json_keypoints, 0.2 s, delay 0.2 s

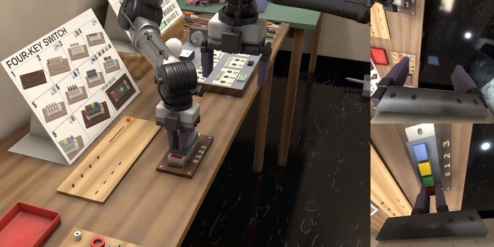R 355 -201 872, 0 0 -100, 0 100 0, 15. L 477 -39 1141, 0 0 -100, 0 100 0, 94. Base. Camera 1263 150 1528, -80 -29 -53, -35 94 0
{"right": {"points": [355.0, -201.0, 991.8, 354.5, -218.4, 871.7, 354.5, -182.9, 871.8]}, "left": {"points": [477.0, -39.4, 1261.2, 476.9, 17.7, 1141.2, 477.0, -96.3, 1141.2]}, "base": [0.0, 0.0, 0.000]}

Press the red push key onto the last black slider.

{"right": {"points": [354.5, -200.8, 984.4, 354.2, -211.2, 864.4, 354.3, -190.7, 864.4]}, "left": {"points": [476.8, -39.2, 1261.2, 476.8, 17.8, 1141.3, 476.8, -96.2, 1141.2]}, "base": [-0.1, 0.0, 0.000]}
